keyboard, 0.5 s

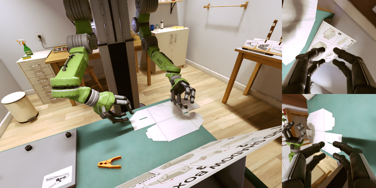R -87 376 414, 66 71 24, -65 70 -28, 20, tips 18 -18 146, 18 18 146, -18 18 146, -18 -18 146. L 167 360 445, 2 9 -100, 60 -80 -6, 20, tips 18 18 147, 18 -18 147, -18 -18 147, -18 18 147. Base. Camera 467, -4 56 83, 100 7 0

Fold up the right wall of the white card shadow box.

R> a4 f1 s1 i1 j1 L> a1 r1 s1
